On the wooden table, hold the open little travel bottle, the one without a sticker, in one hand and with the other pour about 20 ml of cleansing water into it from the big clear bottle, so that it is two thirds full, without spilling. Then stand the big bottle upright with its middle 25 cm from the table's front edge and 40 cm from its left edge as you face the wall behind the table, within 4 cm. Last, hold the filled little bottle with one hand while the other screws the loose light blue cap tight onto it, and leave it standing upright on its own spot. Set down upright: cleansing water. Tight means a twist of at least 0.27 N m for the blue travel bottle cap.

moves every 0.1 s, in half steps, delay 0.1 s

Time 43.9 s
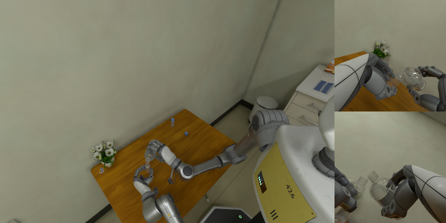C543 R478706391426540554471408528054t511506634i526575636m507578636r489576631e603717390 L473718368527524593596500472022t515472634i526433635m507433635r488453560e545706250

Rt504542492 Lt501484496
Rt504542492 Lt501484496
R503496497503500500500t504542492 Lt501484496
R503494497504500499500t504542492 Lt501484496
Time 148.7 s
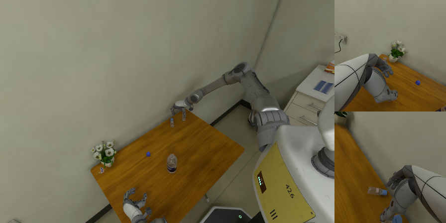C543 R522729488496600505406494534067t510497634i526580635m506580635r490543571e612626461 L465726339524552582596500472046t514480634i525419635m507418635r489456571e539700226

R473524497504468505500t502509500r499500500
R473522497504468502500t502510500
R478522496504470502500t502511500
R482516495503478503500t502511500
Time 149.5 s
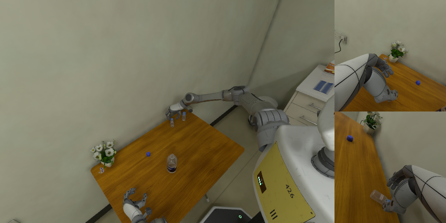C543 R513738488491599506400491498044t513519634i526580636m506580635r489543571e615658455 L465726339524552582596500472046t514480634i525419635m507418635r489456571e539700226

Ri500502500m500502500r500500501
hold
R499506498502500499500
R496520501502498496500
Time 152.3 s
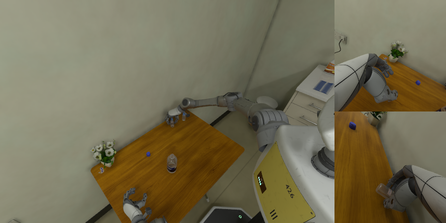C543 R511752489496600507400496497031t515527634i526573635m506574635r489544572e606666452 L465726339524552582596500472046t514480634i525419635m507418635r489456571e539700226

Rt500499500i500495500m500495500
Rt500502499i500499499m500499499
Rt501508498i499498499m500498498r500500498
Rt501514497i499497499m500497498r500500497
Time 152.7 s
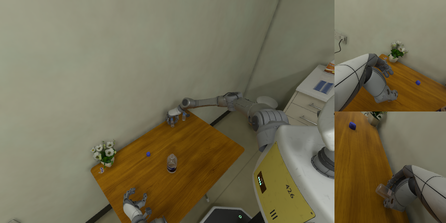C543 R511751489496600507400496497026t515527634i526568636m506569636r489544572e606666452 L465726339524552582596500472046t514480634i525419635m507418635r489456571e539700226

Rt501514497i499495499m500495498r500500497
R502494496t501512497i499493498m500494498r500500497
R502484490t501511498m500493498r500500497
R504478480t501511497r500500497
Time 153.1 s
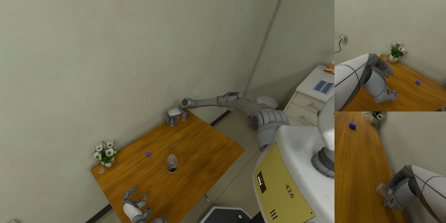C543 R511751489496600507400496497023t515530634i525570635m507570635r489544568e607666452 L465726339524552582596500472046t514480634i525419635m507418635r489456571e539700226

R506482461t501512497r500501497
R509490444t501512497r500501497
R509496437t501512497r500501497
R509498437t501512497r500501497e511482506
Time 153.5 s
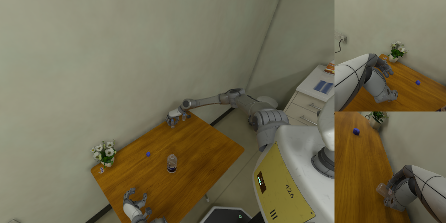C543 R512748482496600508400496497023t515530634i525569635m507569635r489545564e611660454 L465726339524552582596500472046t514480634i525419635m507418635r489456571e539700226

R508498442t501512497
R508500451t500512497r500501498
R505502464t500512497r500501499
R503508476t500512497
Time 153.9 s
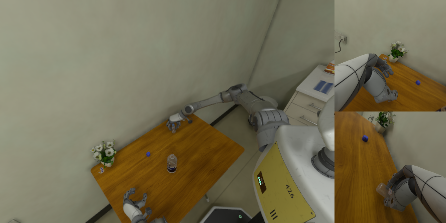C543 R513749471496600508400496497023t515530634i525569635m507569635r489546561e612654456 L465726339524552582596500472046t514480634i525419635m507418635r489456571e539700226

R502510487t500512497
R501510492t500512497
R500504494t500512497
Rt500512497
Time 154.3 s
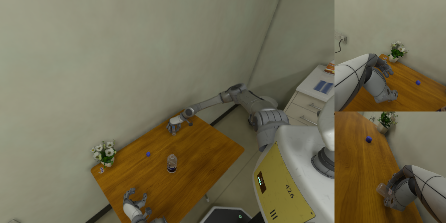C543 R514751467496600507400496497023t515530634i525569635m507569635r489546560e612655456 L465726339524552582596500472046t514480634i525419635m507418635r489456571e539700226

Rt500512497
Rt500512497
Rt500508498i500496499m500496498
Rt500502500i500499500m500499500
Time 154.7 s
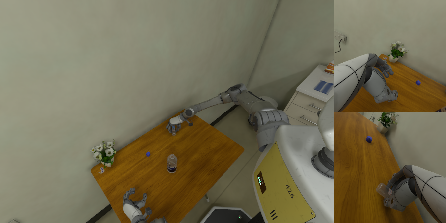C543 R514752466496600507400496497023t515530634i525569635m507569635r489546560e612655456 L465726339524552582596500472046t514480634i525419635m507418635r489456571e539700226

Rt500499500i500501500m500501500
hold
Ri500501500m500501500
Rt500499500i500501500m500501500
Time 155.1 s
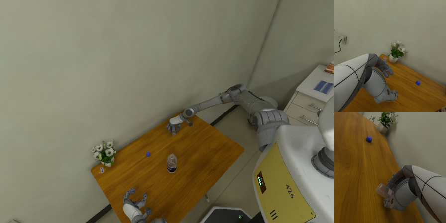C543 R514751466496600507400496497026t515528634i526570635m507571635r489546560e612655456 L465726339524552582596500472046t514480634i525419635m507418635r489456571e539700226

Rt500497500i500503500m500504500
Rt499495500i500504500
Rt500497500i500505500m500504500r500499503
Rt500499500r500498506
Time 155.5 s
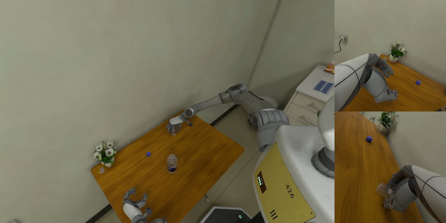C543 R514752466496600507400496497032t514525634i526573635m507574635r489546560e612655456 L465726339524552582596500472046t514480634i525419635m507418635r489456571e539700226

Rr500497507
R503498500494500500500r500498507
R503498503486500499500
R501498504477500498500r500500503
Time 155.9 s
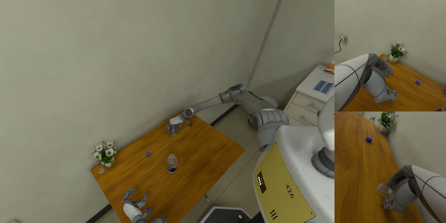C543 R514751466496600506400497497036t514524634i526576635m507576635r489543568e612656455 L465726339524552582596500472046t514480634i525419635m507418635r489456571e539700226

R500498506472500498500
R501498507468498496500
R501498507465498496500
R501498507465500496500
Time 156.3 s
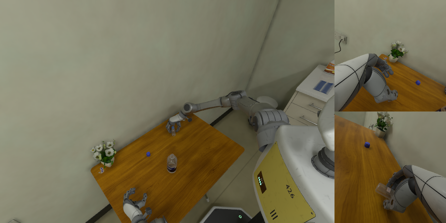C543 R514752467498599486400498497036t514524634i526576635m507576635r489543571e612665452 L465726339524552582596500472046t514480634i525419635m507418635r489456571e539700226

R501498507465500496500
R501500504468500496500
R501500504472500498500
R501500502479500497500m500501500
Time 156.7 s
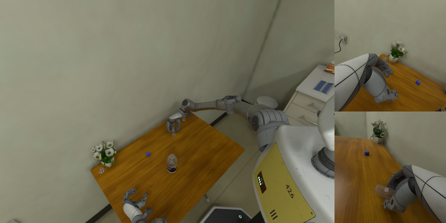C543 R514751468501592460400499497036t514524634i526576635m507576635r489543571e604672449 L465726339524552582596500472046t514480634i525419635m507418635r489456571e539700226

R501500502487500498500
R502500499494500500500
hold
Rm499502501
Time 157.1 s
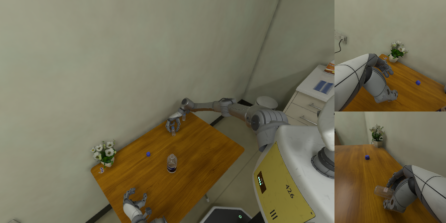C543 R514751468501587450400499496036t514524634i526576635m507576635r489543571e598675447 L465726339524552582596500472046t514480634i525419635m507418635r489456571e539700226

R502498499
hold
hold
hold
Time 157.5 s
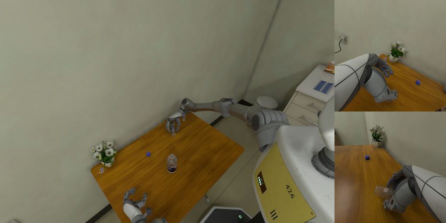C543 R514751468501587450400499496036t514524634i526576635m507576635r489543571e598675447 L465726339524552582596500472046t514480634i525419635m507418635r489456571e539700226

Rt500502500i500497500m500499501
Rt501505500i500495500m500496501
Ri500495500
Rt501504500i500495500m500495500
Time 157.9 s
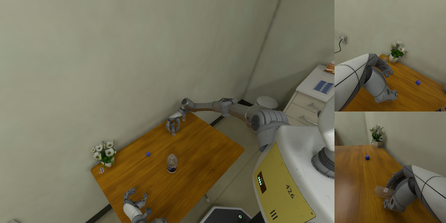C543 R514751468501587450400499496032t515526634i526574635m507575635r489543571e597675447 L465726339524552582596500472046t514480634i525419635m507418635r489456571e539700226

Rt501503500i500495500m500494500
Rt501503500i500495500m500494500
Rt500499500i500499500m500499500
Rt500505499i499498499m500498499
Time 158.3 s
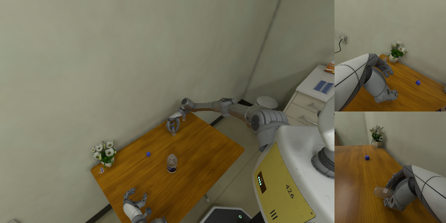C543 R513751468501587450400499497025t515529634i526569636m507571636r489543571e597675447 L465726339524552582596500472046t514480634i525419635m507418635r489456571e539700226

Rt501511497i499496498m500496498r500501497
Rt501514497i499494498m499494498r500500497
R503494497t501513497r500500497
R503478497t501512497i499493498m499494498r500500497
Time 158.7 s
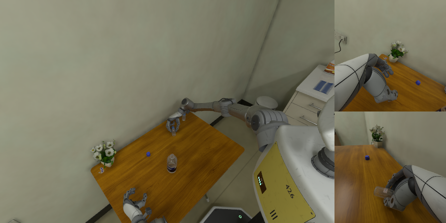C543 R513751468501587450400499496023t515530634i526569635m507570635r489544569e597675447 L465726339524552582596500472046t514480634i525419635m507418635r489456571e539700226

R502458499504498499500t501510498m500495498r500500497
R503442500511496501500t500508498i499495499m500496498r500501497
R501438502518492505500t500509498r500501497
R503454503524486509500t501511498i499494499m500495499r500501497
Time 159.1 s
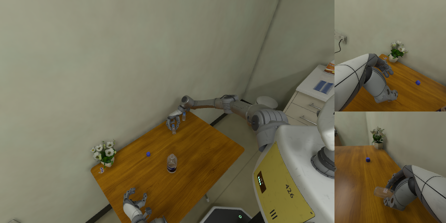C543 R514744468502589454400500495023t515530634i526569635m507570635r489544565e602669451 L465726339524552582596500472046t514480634i525419635m507418635r489456571e539700226

R501470504528484510500t500509498i500494499m500496499r500501497
R503480503530484511500t500508498i500495499
R503484503530484511500t500508498r500501498
R503486503529482512500t500509498r500501499e517494501
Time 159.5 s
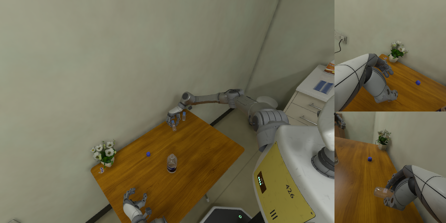C543 R514737470500596473401495484023t515530634i526569636m507570635r489545561e609661454 L465726339524552582596500472046t514480634i525419635m507418635r489456571e539700226

R503488503529482512500t500509498e520496499
R503490503530484511500t500509498e518496500
R503490503530486511500t500509498e520492501
R503490503532486512500t500509498
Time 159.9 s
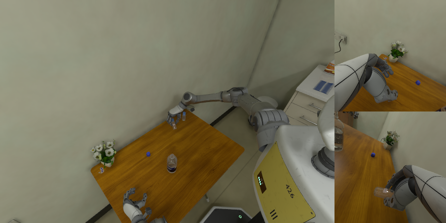C543 R513736472494600494405493470023t515530634i526569636m507570635r489546560e613659454 L465726339524552582596500472046t514480634i525419635m507418635r489456571e539700226

R503492503532488512500t500509498
R504494505533490511500t500509498
R504496505533492511500t500509498
R503496503535496512500t500509498
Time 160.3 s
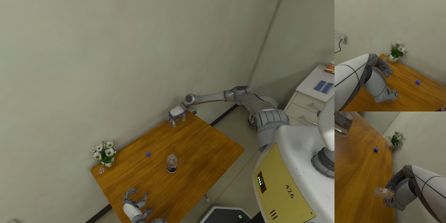C543 R513734475486597517409494460023t515530634i526569636m507570635r489546560e619656455 L465726339524552582596500472046t514480634i525419635m507418635r489456571e539700226

R501498504535498512500t500509498
R504502505536500511500t500509498
R503504503535504509500t500509498e485452516
R502502499528504510500t500510497i499495498e469444519
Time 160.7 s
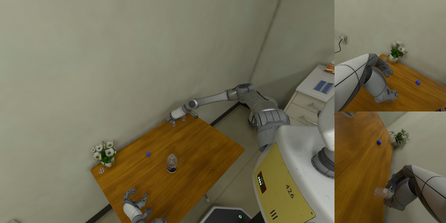C543 R513734477477588542410497457023t515530634i526569636m507570635r489546560e622652456 L465726339524552582596500472046t514480634i525419635m507418635r489456571e539700226

R498500491522500510500t500511497i499494498m500495498e505512496
R499502496525502510500t501513497i499493498m500494498e554606458
R506504510530508511500t500512497
R509504516535508509500t500512497
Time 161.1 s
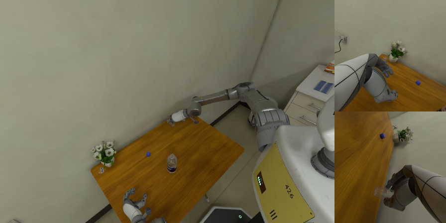C543 R512735477472578556409498458023t515530634i526569635m507570635r489546560e624655454 L464726339524552582596500472046t514480634i525419635m507418635r489456571e539700226

R505508512536508511500t500512497
R501518507533508511500t500512497e517622413
R501530504528506508500t500512497e503606415
R503538503520504504500t500512497e493580432
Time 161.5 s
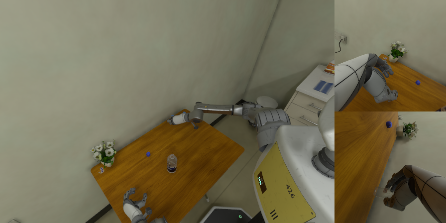C543 R513736481470560574407499462023t515530634i526569635m507570635r489546560e632681438 L465726339524552582596500472046t514480634i525419635m507418635r489456571e539700226

R504538499510502502500t501512497e489550457
R503530497t500510497i499495498m499495498e489530475
R502520496t500509498i499495499m499496499e491516487
R502510499t500508498e493508492
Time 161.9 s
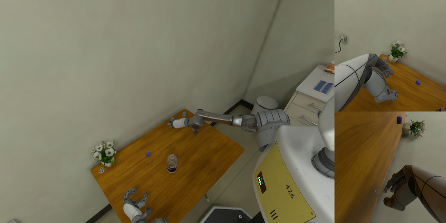C543 R513744482470551581406500465023t515530634i526569635m507570635r489546560e631692428 L465726339524552582596500472046t514480634i525419635m507418635r489456571e539700226

Rt500510498e495504497
Rt500511497m500496498
R502504499t501513497i499495498
Rt501514497i499494498m500495498
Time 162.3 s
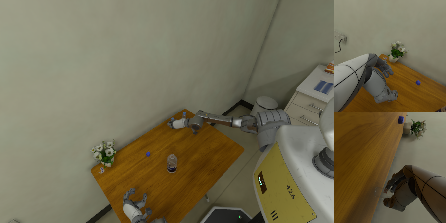C543 R513745482470550581406500465023t515530634i526568636m506569635r489546560e630694427 L465726339524552582596500472046t514480634i525419635m507418635r489456571e539700226

R502498499500500500500t501514496
Rt501514497
Rt500513497
Rt500513496
